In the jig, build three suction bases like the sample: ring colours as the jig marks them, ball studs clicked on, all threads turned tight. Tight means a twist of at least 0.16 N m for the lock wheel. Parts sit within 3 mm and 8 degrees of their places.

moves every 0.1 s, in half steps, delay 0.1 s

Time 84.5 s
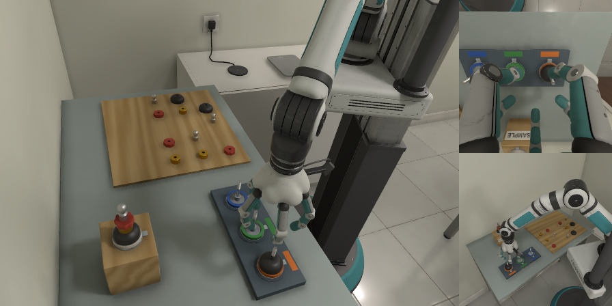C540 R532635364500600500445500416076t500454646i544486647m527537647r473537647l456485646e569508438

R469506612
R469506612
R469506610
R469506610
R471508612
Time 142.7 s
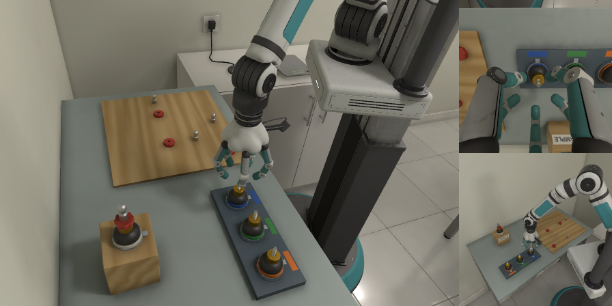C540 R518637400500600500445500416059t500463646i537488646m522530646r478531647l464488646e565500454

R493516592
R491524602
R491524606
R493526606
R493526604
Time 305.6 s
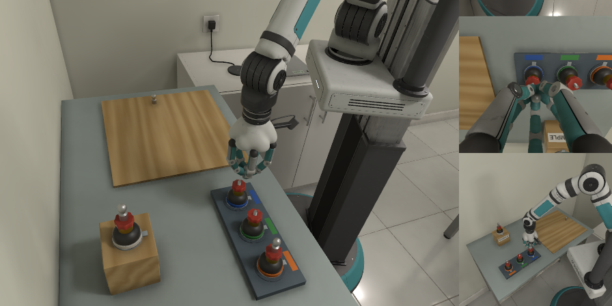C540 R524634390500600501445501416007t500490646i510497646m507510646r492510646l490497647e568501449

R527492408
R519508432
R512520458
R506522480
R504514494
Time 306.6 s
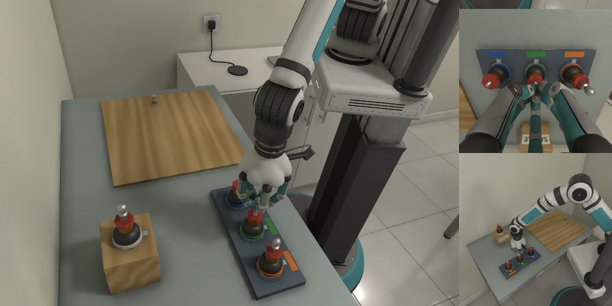C540 R528638373500600500445500416007t500490646i510497646m507510646r492510646l490497647e567508439

R502498502
R500498502
R500502504
R500506504
R502508504t500518488i485508490m484479482
R502510502
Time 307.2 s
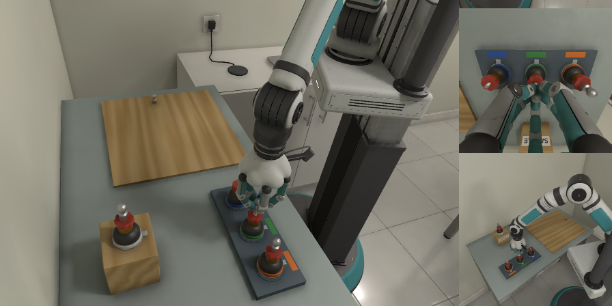C540 R528640373500600500445500416007t500491646i510497646m507510646r492510646l490497647e567509439

R502512502
R502508502
hold
hold
hold
R500506502
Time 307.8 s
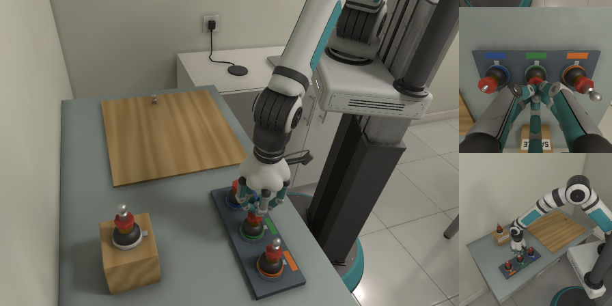C540 R528642373500600500445500416007t500491646i510497646m507510646r492510646l490497647e567510438

R500514502
R502518502
R502526502
R502530502t500516490i480506485m486481485r513482486l523507484
R502536502
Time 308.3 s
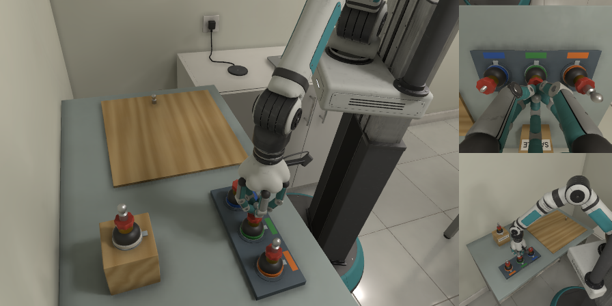C540 R528642373499600499445499416007t500491646i510497646m507510646r492510646l490497646e566510437

hold
R502536504
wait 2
R502532504t500508495i489504493m492490493r507491493l512504493
R502526504t500499500i499500500m500499500r500499500l501500500
R502520504i501500500m500501500r500501500l499500500
R502516504m500501500r500501500
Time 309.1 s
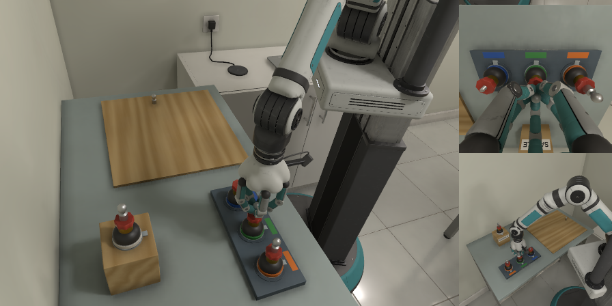C540 R528642373499600499445499416008t500489646i511496646m508510646r492510646l489496647e566511437

R502512504t500499500i501500500m500501500r500501500l499500500
R502508504i501500500m501501500r499501500l499500500
R502506504t500494500i505499500m503504500r497504500l495499500
R502504504t500489500i510497500m506508500r494509500l490497500
Rt500484500i515495500m509512500r491513500l486496499
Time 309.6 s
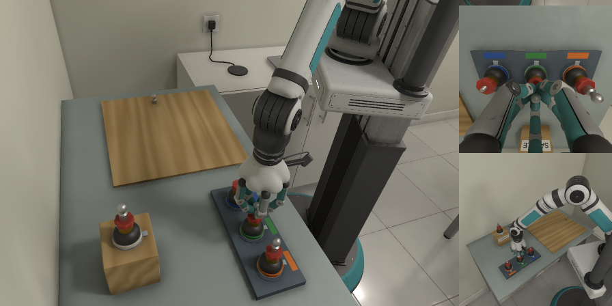C540 R528643373500600500445500416015t500486646i514495646m510513646r490513646l486495646e566511437

R502494502t500486500i514496500m508512500r491513500l486495499
R502472502i509497501m505507501r495507501l491497501
R500452504t500497501i504499501m501503501r499502501
R494446514r501499501l499500501
R486452528
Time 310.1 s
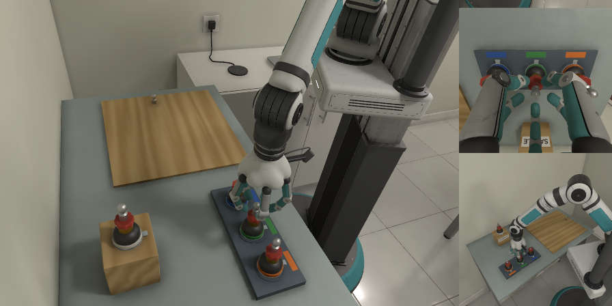C540 R528637373500600500445500416044t500470647i528491646m517524647r482525646l472491647e568506441

R471472552
R457492574
R449504589
R445508593
R445510595
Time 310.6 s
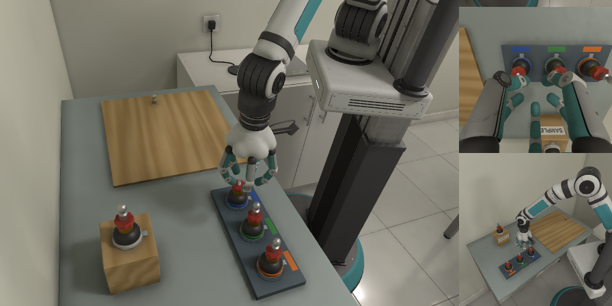C540 R517633391500600500445500416043t500471647i528491647m517524647r483524647l472491647e564501451

R445510595
R445508597
R445508597
R445510595
R445510595
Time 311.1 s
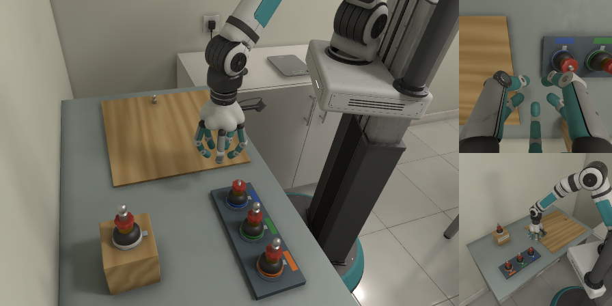C540 R502636416500600499445500416042t500471647i528491647m517524647r483524647l472491647e557500461

R445510595
R445510595
R445510595
R445508597
R447508595
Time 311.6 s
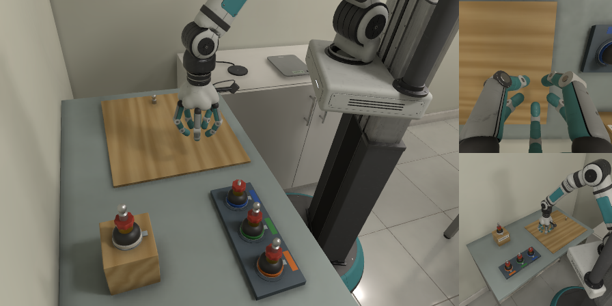C540 R486639441500600499445500416042t500471647i528491647m517524647r483524647l472491647e549502471

R447508595
R445510595
R445510595
R445510595
R445508595
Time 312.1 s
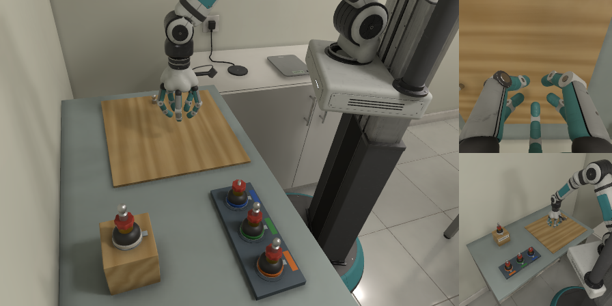C540 R471642466500600499445500416042t500471647i528491647m517524647r483524647l472491647e540507482

R445508595
R445508595
R445508595
R447510595
R447510593
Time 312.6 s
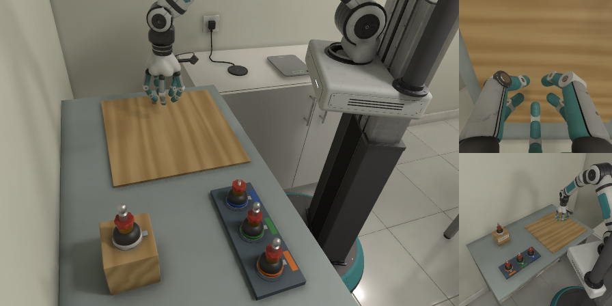C540 R456644492500600500445500416042t500471647i528491647m517524647r483524647l472491647e531515493

R451512584
R463514564
R476518544
R490516524
R498512510
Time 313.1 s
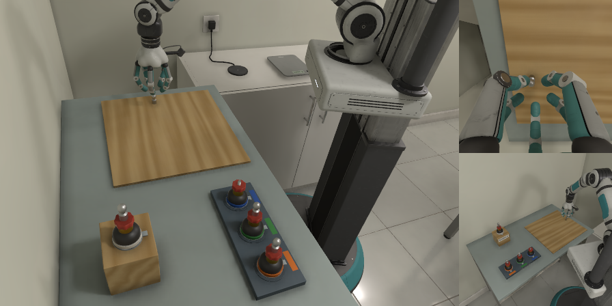C540 R445649509500600500445500416042t500471647i528491647m517524647r483524647l472491647e525524501

R500504502
hold
hold
hold
R502516502t500505500i497501500m498497500r502497500l504501500
R502534502t500506500i495501500m497495500r503496500l505501500
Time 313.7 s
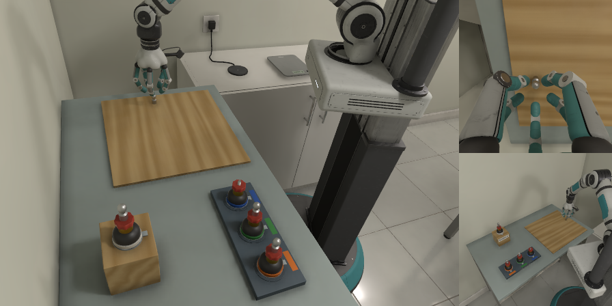C540 R445650510500600500445500416042t500471647i528491647m517524647r483524647l472491647e524525501

R502540500t500506500r503496500
R502532500t500506500i495502500m497495500r503496500l505502500
R502522500t500506500i495502500m497495500r503496500l505502500
R502512502t500506500i495502500m497495500r503496500l505502500
Rt500506500i495502500m496495500r504495500l505502500
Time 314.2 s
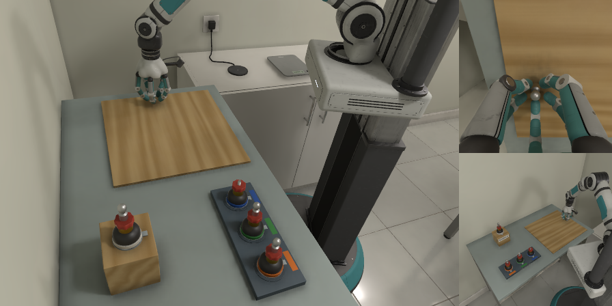C540 R445659509500600500445500416026t500480647i521493647m513517647r487518647l479493647e521530501

Rt500506500i495502500m496495500r504495500l505502500
Rt500506500i495502500m496495500r504495500l506502500
Rt500506499i495502499m496495499r504495499l506502499
Ri494502499m496495499r504495499l506502499
Rt500501499i495501500m499499499r501499499l506502500
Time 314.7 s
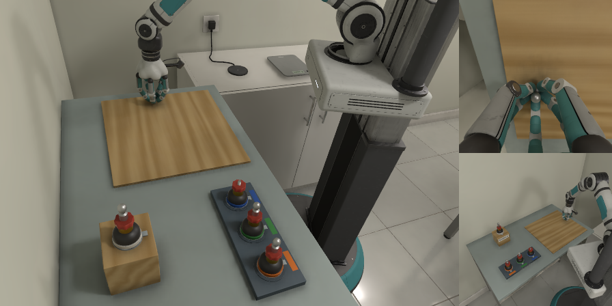C540 R445659510500600500445500416012t500488648i515496647m508512648r491512647l486496647e521530501

Ri496501500
Rt500503499i499500500m498497498r502498499l502500499
Rt500508496i493502495m493490494r506491495l508502494
hold
Rt500508496i491503495m493490494r506491495l509503494
Ri491503494m493490494r507491494l510503494
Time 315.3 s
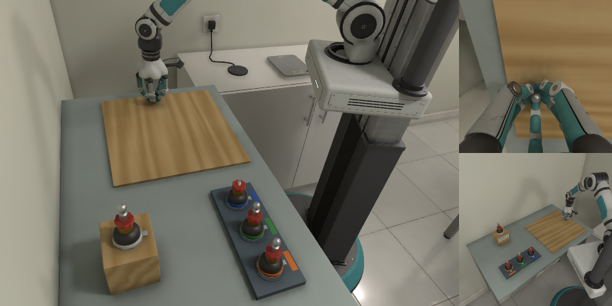C540 R445659510500600500445500416009t500489647i512496646m508510647r492510647l489496646e521530501

Rt500509495i490503494l511504494
Rt500510495i489504493m492489493r508490493l512504493
R502498502t500511494i488504493m491488492r509489492l513505492
R502496500i487504492m490487491r509487491l514505491
R502492500t500512493i486504491m489485490r510486490l515505490
R506476494t500513492i485505490m489485489r511485489l516505489
R514462484t500514492i484505489m488484488l517506489
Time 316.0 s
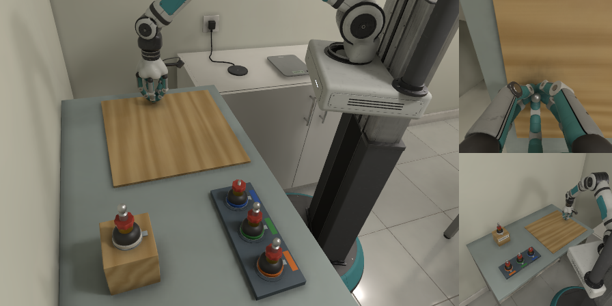C540 R445658509500600500445500416007t500489647i511497646m507510647r493510647l489496646e522528501

R530460458t500514491i482506488m488483487r512484488l518507488
R545468434t500515491i481506487m487482486r513483487l519507487
R555476417t500516490i480506486m486481485r513482486l520507486
R561480411
R563482409
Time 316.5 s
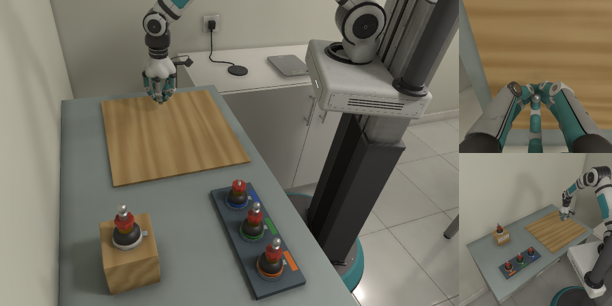C540 R457650491500600500445500416007t500490647i511497646m507510647r493510647l489497646e530516492

R561484409m486481484r514482485l521507485
R561484409
R561484411
R563484411
R563484411
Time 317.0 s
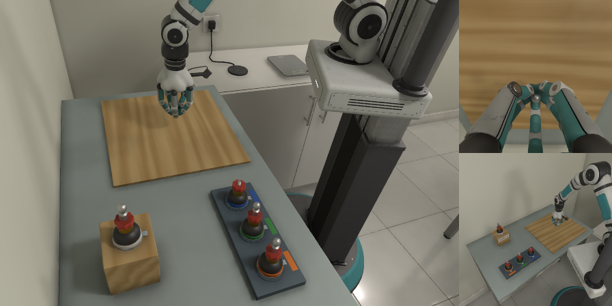C540 R473646466499600500445500416007t500490647i511497646m507510647r493510647l490496646e540507480

R561484411
R561484409
R561484409
R563482411
R561482411
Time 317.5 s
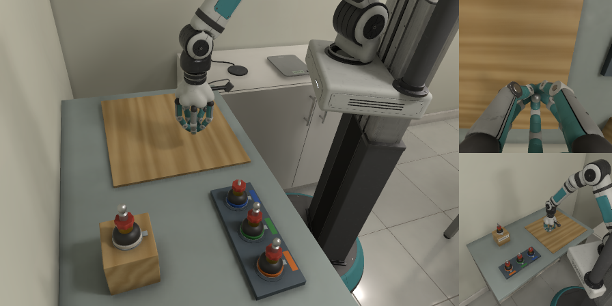C540 R489642442499600500445500416007t500490647i511497646m507510647r493510647l490496646e550502469

R563484411
R561484409
R561484409
R561484411
R561484411
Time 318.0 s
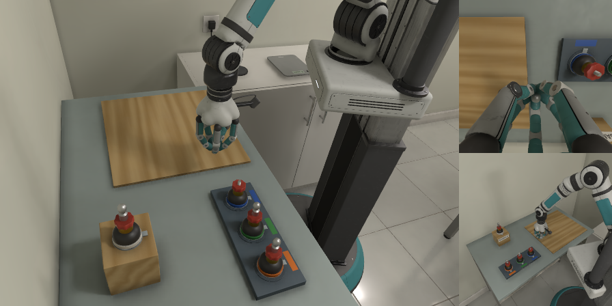C540 R506638417500600501445500416007t500490647i511497646m507510647r493510647l490496646e559500460

R559484413
R557486419
R545494438
R532502456
R518508478
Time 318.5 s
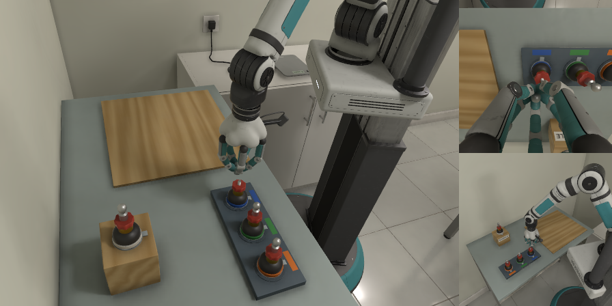C540 R518637397500600501445500416007t500490647i511497646m507510647r493510647l490496646e565501452

R508510492
Ri480507485m486481485l520508485
hold
R502498502
hold
hold
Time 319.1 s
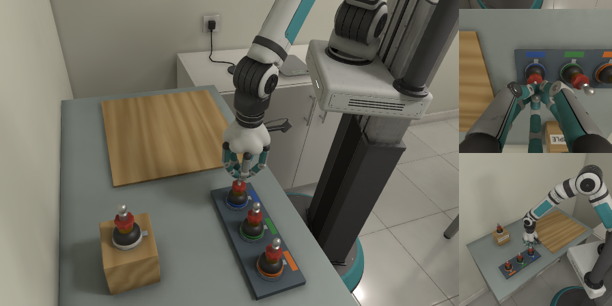C540 R519638396500600500445500416007t500490647i511497645m507510647r493510647l490497646e564502451

R500500504
R500504504
R500508504
R502510502
R502512502
R502510502
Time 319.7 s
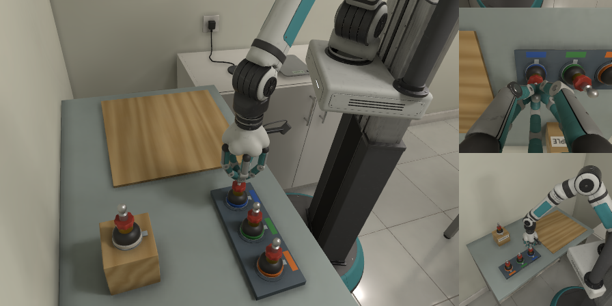C540 R519640396500600500445500416007t500490647i511497645m507510647r493510647l490497646e563503450

R502504502
R502500502
hold
hold
R502506502
R502514502
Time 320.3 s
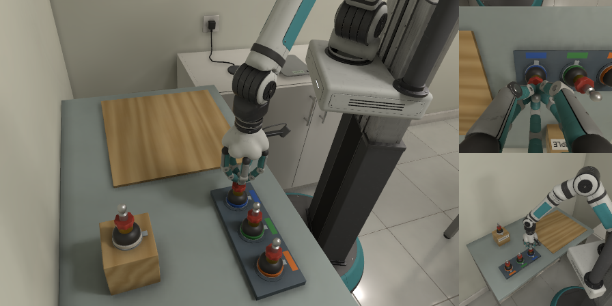C540 R519642396500600500445500416007t500490646i511497645m507510647r493510647l490497646e563503449

R502518502
R502526502
R502530504t500516490i480506487m486480484l521507486
R502536504
hold
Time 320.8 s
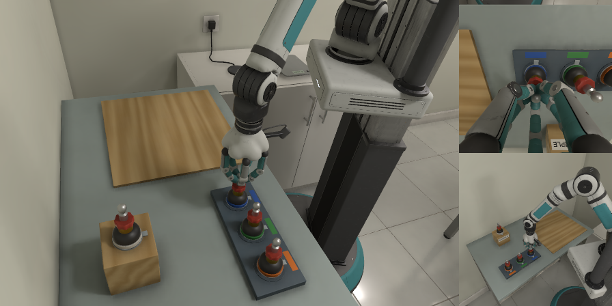C540 R519642396499600499445499416006t500490646i510497645m507509647r493509646l490497646e562504448

Rt500512493i485505491m489485489r511486489l516505490
Rt500508496i491503495m492490493r507491494l510503494
Rt500506497i495502497m495493495r505494496l506502496
Rt500505498i496502498m496495497r504495497l505502498
R502530504t500502499i498501499m498498499r502498499l502501499
R502526504t500501500i500500501m500499500r501500500l501500500
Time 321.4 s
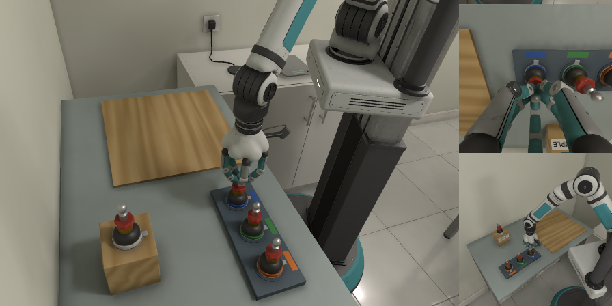C540 R519643396499600499445499416008t500489647i511496645m507510646r493510646l489496646e562504448

R502520504t500500499i501500500m501500500r500501500l499500500
R504516504t500500499r500501500
R504512504t500500499i501500500m500501500r499501500l499500500
R502508504t500498500i503499500m501503500r498503500l497499500
R502504504t500493500i508498500m504506500r496506500l492498500
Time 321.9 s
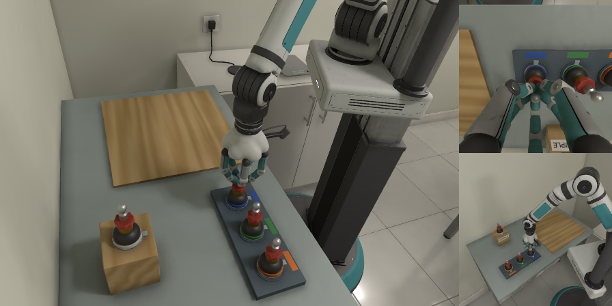C540 R519643396500600500445500416011t500487646i512496645m509511647r492511646l488495646e562504449

Rt500488500i513496501m507510500r493510501l487496501
R502500504t500484499i515495501m508511500r492512500l483495501
R502492504t500488500i513496501m507510500r493511500l487496501
R502476504t500490500i511497501m506509500r494509500l489497501
R502458502t500491500i511497500m506509500r494509500l491497500
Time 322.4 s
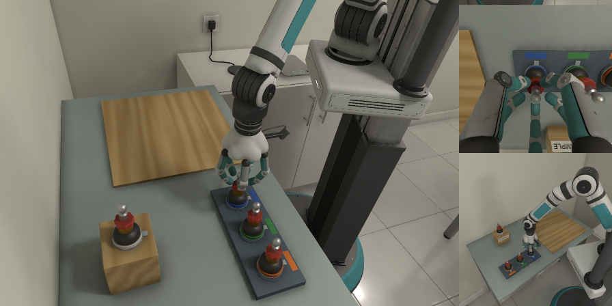C540 R519642396500600500445500416042t500470646i528491646m517523646r483523646l471490646e563503449

R502434502t500490500i511497500m507509500r493509500l490497500
R502416502t500490500i510497500m506508500r494508500l491497500
R502406502i506498500m504506500
R502404502
R502410502
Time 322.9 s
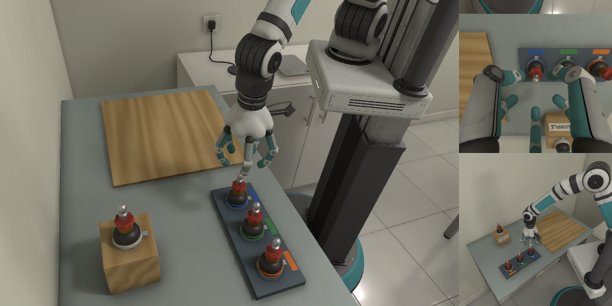C540 R519622396500600500445500416068t500457646i541487646m525534646r475534646l460487647e571495459

R502420502
R502440502
R500458500
R500474500
R502484502
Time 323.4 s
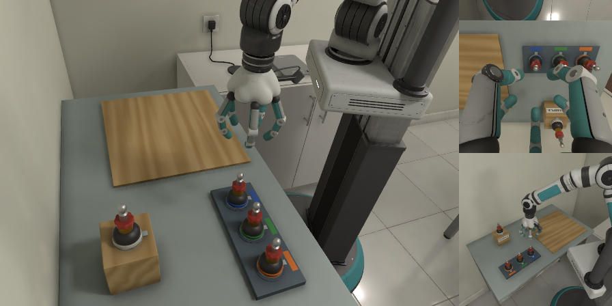C540 R519606396500600500445500416070t500457646i541487646m525535646r475535646l459487647e576491464

R502492504
hold
hold
hold
hold
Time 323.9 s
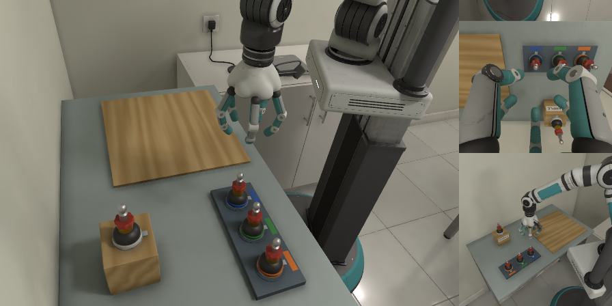C540 R519604396500600500445500416070t500457646i541487646m525535646r475535646l459487647e576491465

hold
R502498502
hold
hold
hold
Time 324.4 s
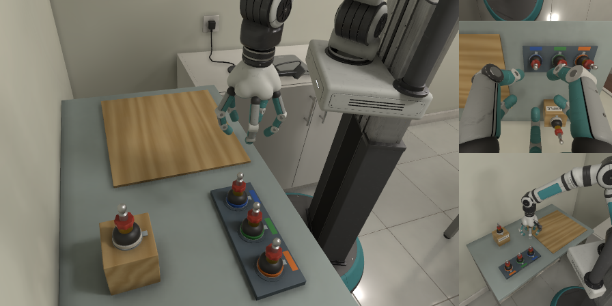C540 R519604396500600500445500416070t500457646i541487646m525535646r475535646l459487647e576491465

done
